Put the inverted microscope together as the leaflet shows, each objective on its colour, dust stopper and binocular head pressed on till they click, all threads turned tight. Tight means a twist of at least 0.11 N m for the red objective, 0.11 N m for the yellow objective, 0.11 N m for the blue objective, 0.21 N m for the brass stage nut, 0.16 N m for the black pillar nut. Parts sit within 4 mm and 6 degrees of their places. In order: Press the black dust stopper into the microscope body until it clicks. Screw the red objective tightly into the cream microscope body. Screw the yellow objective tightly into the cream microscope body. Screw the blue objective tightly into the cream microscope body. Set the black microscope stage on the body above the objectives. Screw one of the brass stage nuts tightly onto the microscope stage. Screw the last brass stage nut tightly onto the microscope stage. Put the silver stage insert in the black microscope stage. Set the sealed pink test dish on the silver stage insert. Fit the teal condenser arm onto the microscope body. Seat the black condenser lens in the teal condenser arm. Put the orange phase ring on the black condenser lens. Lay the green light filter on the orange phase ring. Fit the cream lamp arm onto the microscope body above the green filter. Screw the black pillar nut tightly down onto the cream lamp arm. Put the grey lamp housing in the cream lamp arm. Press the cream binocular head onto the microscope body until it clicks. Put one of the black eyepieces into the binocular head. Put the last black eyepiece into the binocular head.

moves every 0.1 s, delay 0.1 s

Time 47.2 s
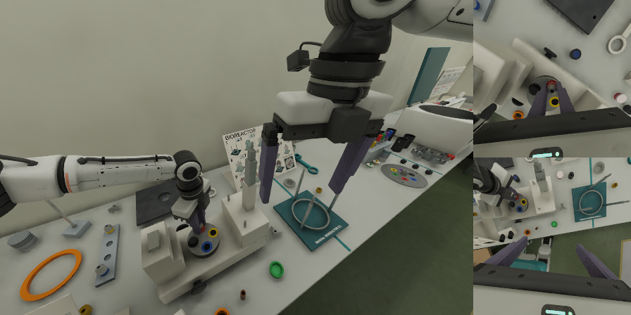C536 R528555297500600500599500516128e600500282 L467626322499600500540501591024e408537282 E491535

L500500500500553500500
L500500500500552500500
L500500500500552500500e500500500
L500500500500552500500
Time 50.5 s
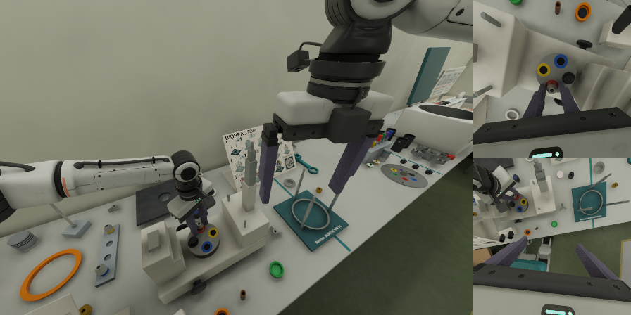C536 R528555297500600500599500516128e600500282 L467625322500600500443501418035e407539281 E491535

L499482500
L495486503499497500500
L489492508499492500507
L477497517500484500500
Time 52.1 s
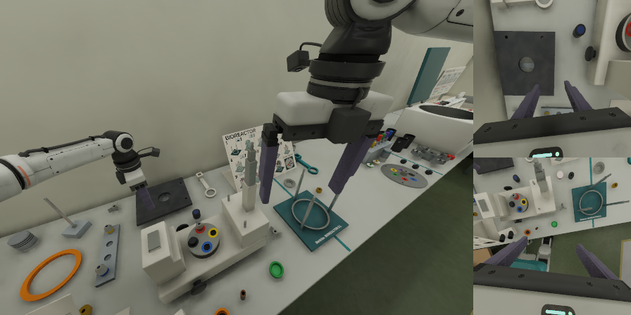C536 R528555297500600500599500516128e600500282 L410623347501600500566500425064e395541274 E491535

L453505481500471500500
L453505479500471500500e477497479
L455505479500472500500
L461506482500476500500
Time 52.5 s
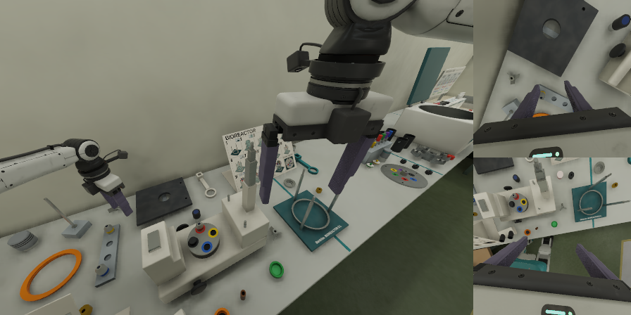C536 R528555297500600500599500516128e600500282 L388625338500600501593500462064e384541265 E491535

L469509486499482500500
L482513491499489501500
L493516496500495501500
L498510499
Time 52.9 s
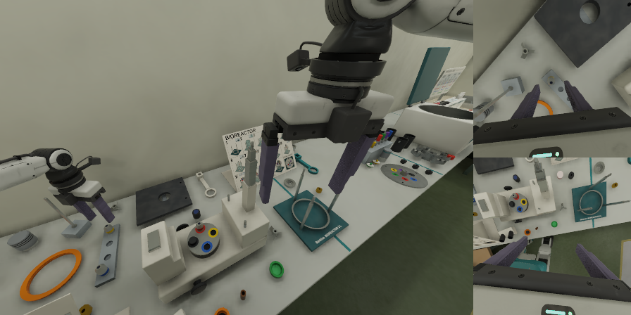C536 R528555297500600500599500516128e600500282 L375629332500600500600500490064e379543259 E491535

L499503500
hold
hold
hold
L500510501
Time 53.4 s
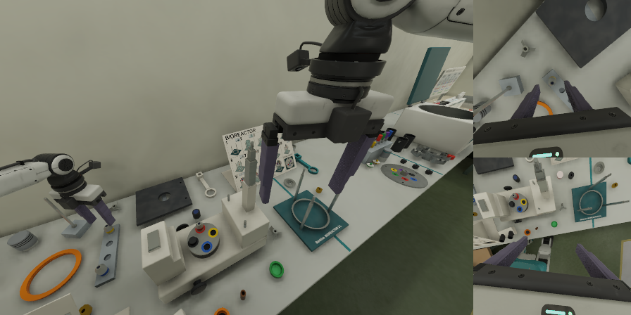C536 R528555297500600500599500516128e600500282 L374632332500600501600500491064e379544259 E491535

L501520501499500499496
L501526500
L500526500500500500475
L500522500
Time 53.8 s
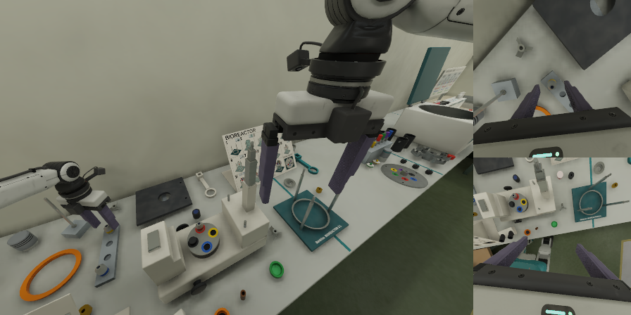C536 R528555297500600500599500516128e600500282 L374641332501600499600499491064e382548261 E491535

L500516500
L500508501
hold
hold
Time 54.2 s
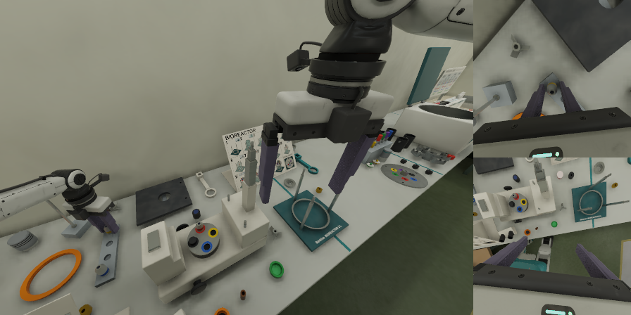C536 R528555297500600500599500516128e600500282 L374646332500600500600500491039e384552263 E491535

L500500500500500500478
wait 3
L500500500500500500493
L500500500500500500504
hold
hold
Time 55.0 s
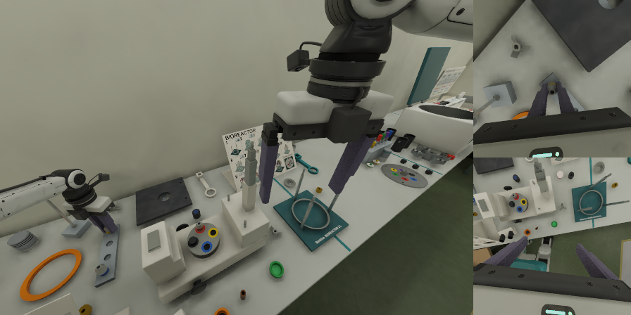C536 R528555297500600500599500516128e600500282 L374646332500600500600500491024e384552263 E491535

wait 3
L500492500
L500484500e495487496
L504476499500497500500
L510471498500494500500
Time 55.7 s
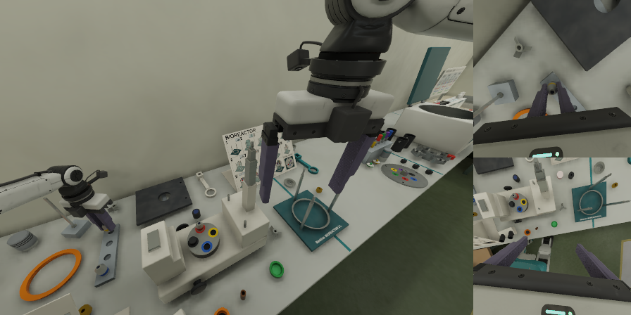C536 R528554297500600500599500516128e600500282 L375640332500600500600500493024e381547261 E491535

L516464498500491500500
L521459497500489499500
L523456497499487500500
L524456497499487500500e498477497
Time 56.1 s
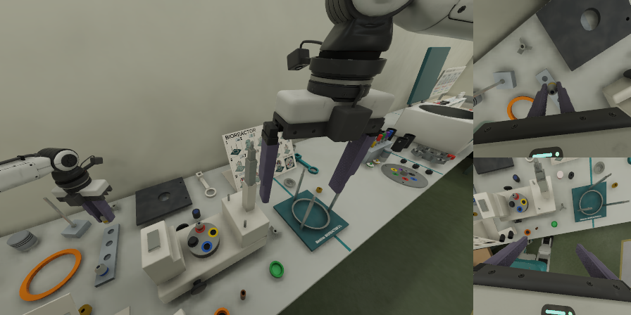C536 R528554297500600500599500516128e600500282 L382625331500600501600500507024e378541258 E491535

L525456497500487500500e499476498
L526458496500486499500
L530461496499486499500
L534465496499485500500
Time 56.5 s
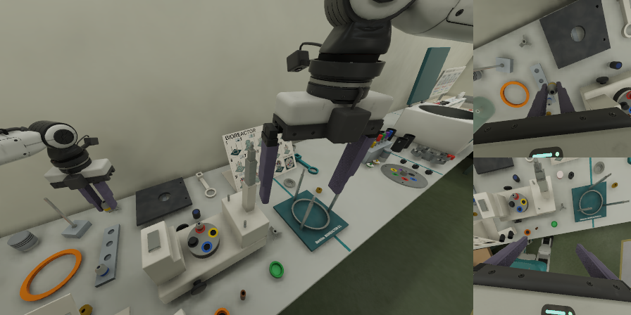C536 R528555297500600500599500516128e600500282 L394606330500600501596500528024e377532256 E491535

L539470495500485500500
L543475494500485499500e508484506
L545482494499485499500
L547488494499485500500
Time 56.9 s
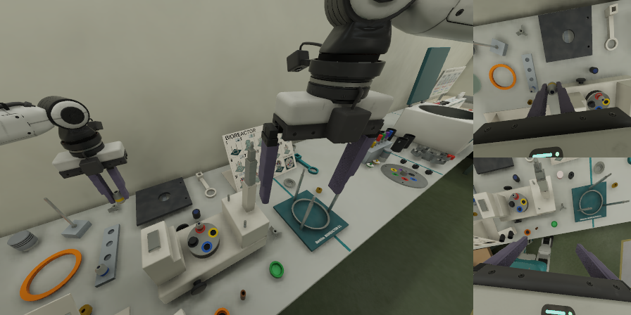C536 R528555297500600500599500516128e600500282 L411593327500600500587500549024e380525258 E491535

L549494494500486500500
L550498494500487499500
L550501494500486499500e519493516
L549503494500486500500
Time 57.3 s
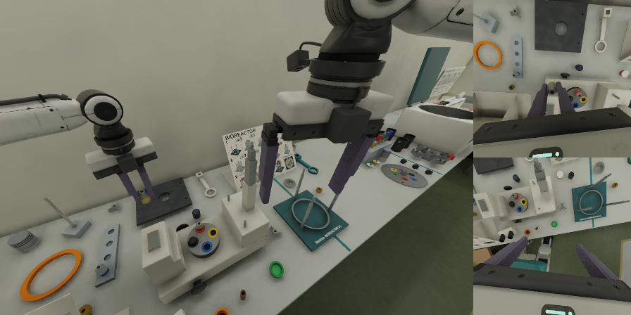C536 R528555297500600500599500516128e600500282 L436591324500600500573500569024e389520266 E491535

L548507494500486500500
L548513494500486499500
L545520494500486499500
L543525495500486499500e525505517
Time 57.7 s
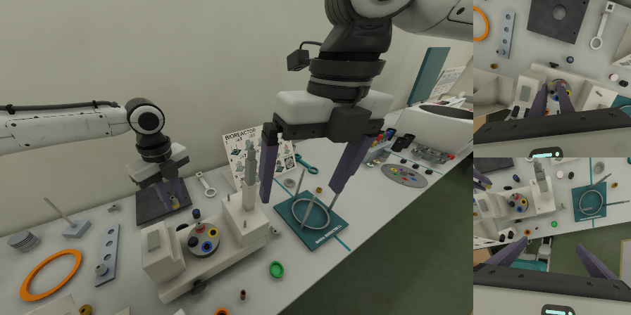C536 R528554297500600500599500516128e600500282 L455595322499600500558501581024e397520273 E491535

L540528495501487500500
L537530495501487500500
L532530496500489499500
L525528497500491499500
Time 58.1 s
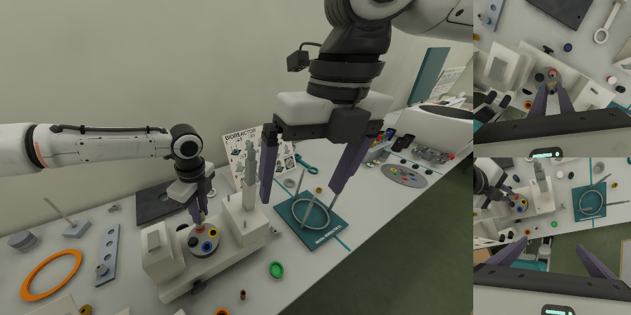C536 R528555297500600500599500516128e600500282 L472609319499600500541500591024e409524280 E491535

L516524498500494499500
L507518500
L501510500
hold
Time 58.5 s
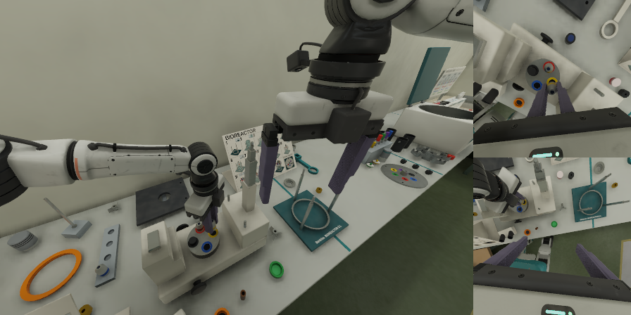C536 R528555297500600500599500516128e600500282 L478618319500600500534500594024e415530284 E491535

hold
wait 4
L500501500
L500503500
L500505500500500501500
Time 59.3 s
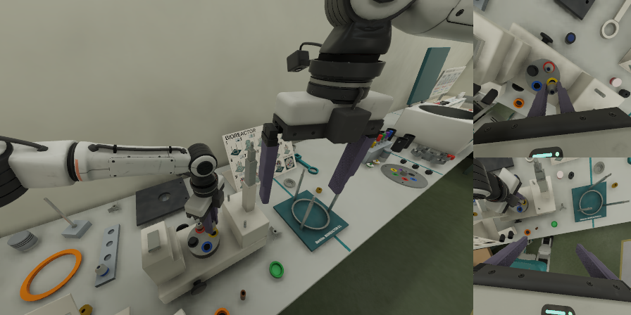C536 R528555297500600500599500516128e600500282 L478619319500600500534500594024e415531284 E491535

L501505500
L501505500e502497500
L500505500e501498500
L500504500501500500500e499503500
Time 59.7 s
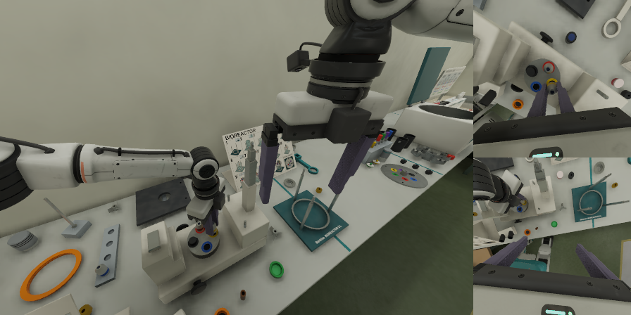C536 R528555297500600500599500516128e600500282 L478621319499600500534500594024e416531284 E491535

L500505500e499503500
L500505500
L500505500
L500505500
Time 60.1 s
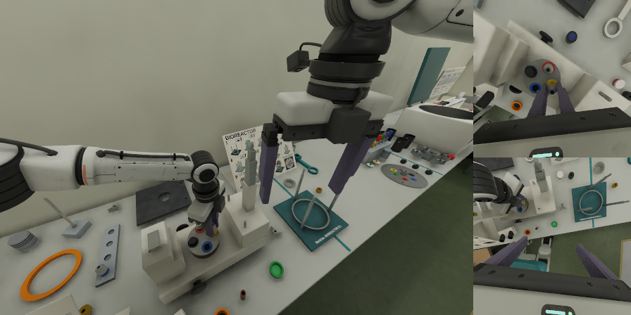C536 R528555297500600500599500516128e600500282 L478624319499600501534500594024e416533284 E491535

L500504500
L500503500
hold
hold
L500503500500523500500
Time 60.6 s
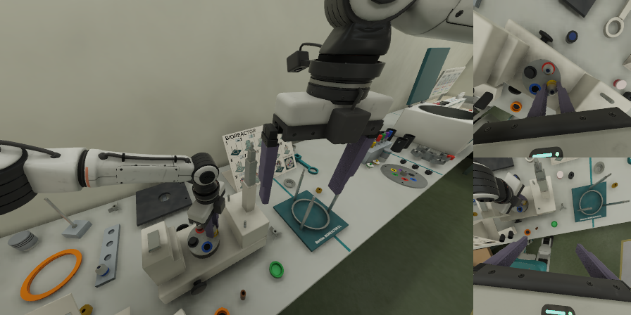C536 R528555297500600500599500516128e600500282 L478625319499600501534500594024e416533284 E491535

L500503500500546500500
L500503500500553500500e499504500
L500503500500554500500
L500503499500555500500e499504500
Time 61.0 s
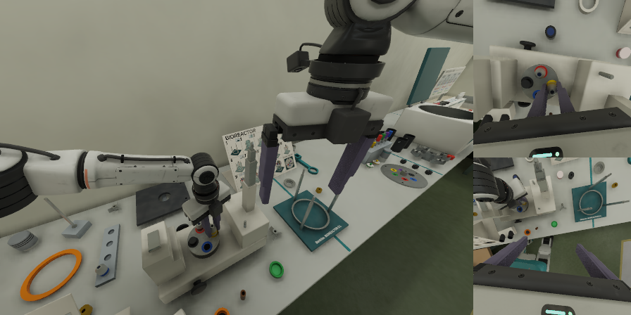C536 R528555297500600500599500516128e600500282 L478625319500600501584500554024e415535284 E491535

L500503499500555500500
L500503499500555500500e500501500
L500503499500555500500
L500503499500555500500
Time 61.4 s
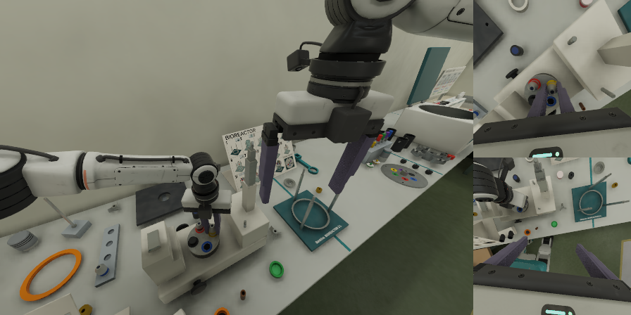C536 R528554297500600500599500516128e600500282 L479624319500600501599500484024e415534284 E491535

L500503499500555500500e499504500
L499503499500554500500
L499503499500554500500
L499503500500555500500e500502500
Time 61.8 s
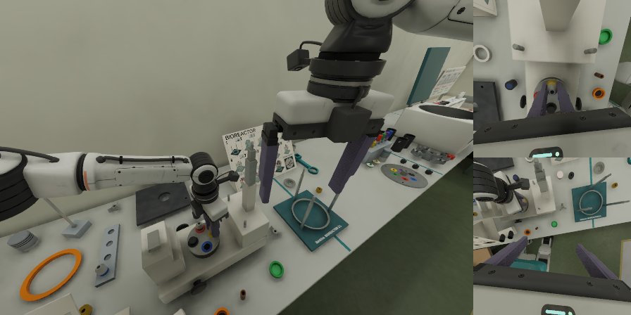C536 R528555297500600500599500516128e600500282 L479624319501600500555500416024e415536284 E491535

L499503500500555500500
L499503500500555500500
L499503500500555500500e500502500
L499503500500554500500
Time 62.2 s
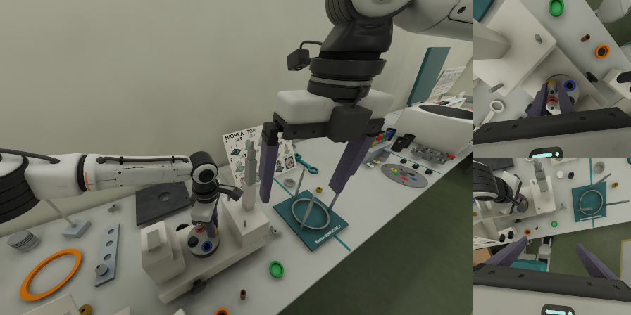C536 R528554297500600500599500516128e600500282 L479624319501600499465500406024e415537284 E491535

L499503500500554500500
L499503500500555500500e500503500
L499503500500555500500
L499503501500554500500e501500500
